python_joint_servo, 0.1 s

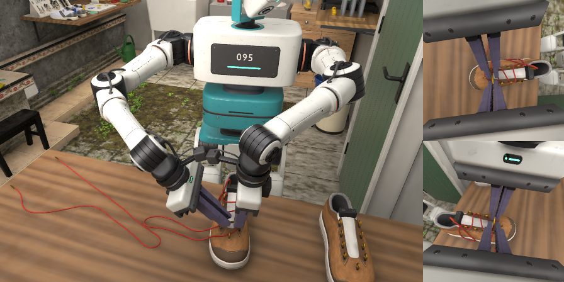R joints 83 24 -88 64 -59 70 -54, 544 -10 99, -14 62 -77, 99 1 -17, 10. L joints 98 3 -109 49 -60 85 132, 545 27 99, -17 -10 -98, -98 -1 18, 4. Torso joints 319. Base. Camera 1118 31 695, -83 -11 -54, -14 99 1
right.servo_j([1.454, 0.417, -1.540, 1.125, -1.023, 1.221, -0.945])
right.gripper.move(0.010)
left.servo_j([1.714, 0.060, -1.911, 0.855, -1.048, 1.484, 2.313])
left.gripper.move(0.004)
torso.move(0.319)
base.move(0.000, 0.000, 0.000)

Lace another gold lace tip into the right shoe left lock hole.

right.servo_j([1.446, 0.412, -1.543, 1.122, -1.028, 1.212, -0.947])
left.servo_j([1.713, 0.081, -1.900, 0.869, -1.040, 1.475, 2.299])
left.gripper.move(0.000)
